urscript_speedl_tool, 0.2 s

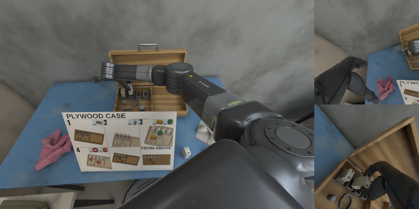R -165 536 549, 31 95 2, -6 0 100, 30, tips 15 23 124, 23 68 125, 6 69 124, -10 42 56, -22 42 51. L -397 150 222, 0 100 0, 50 0 -87, 96, tips 15 12 123, 21 -106 124, 4 -106 125, -13 -107 122, -28 -104 102. Base. Head -30 52. Camera 646, 1 79 61, 100 -1 0

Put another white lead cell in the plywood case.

speedl(in_tool([0.007, -0.001, 0.026, -0.01, 0.03, 0.04]), a=5) # right
rq_move(215) # right
set_thumb([0.000, 0.000, 0.000]) # right
set_index([0.000, 0.000, 0.000]) # right
set_middle([0.000, 0.000, 0.000]) # right
set_ring([0.000, 0.000, 0.000]) # right
set_little([0.000, 0.000, 0.000]) # right
speedl(in_tool([0.000, 0.000, 0.000, 0.00, 0.00, 0.00]), a=5) # left
rq_move(0) # left
set_thumb([0.000, 0.000, 0.000]) # left
set_index([0.000, 0.000, 0.000]) # left
set_middle([0.000, 0.000, 0.000]) # left
set_ring([0.000, 0.000, 0.000]) # left
set_little([0.000, 0.000, 0.000]) # left
set_base([0.000, 0.000, 0.00])
set_head([0.00, 0.00])
